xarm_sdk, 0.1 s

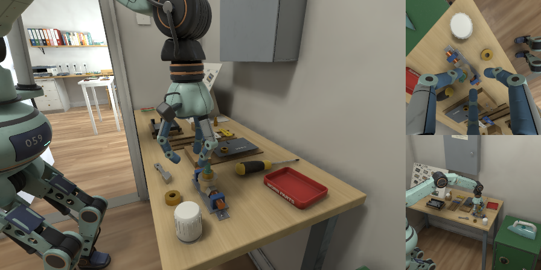R 590 -229 108, 0 -1 -100, -69 73 0, 46, tips 0 -31 147, 27 15 147, -27 15 146. Camera 622 -576 296, -2 92 -38, 100 1 -3
arm.set_servo_cartesian([589.9, -229.2, 108.0, -179.7, -0.4, -136.8])
arm.set_gripper_position(277)
arm.move_thumb(0.0, -31.4, 146.5)
arm.move_index(27.3, 15.5, 146.5)
arm.move_middle(-26.8, 15.0, 146.1)

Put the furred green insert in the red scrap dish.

arm.set_servo_cartesian([617.3, -221.6, 94.7, -179.7, -0.5, -138.7])
arm.set_gripper_position(278)
arm.move_thumb(0.0, -31.2, 146.5)
arm.move_index(27.2, 15.6, 146.5)
arm.move_middle(-27.5, 15.4, 146.1)
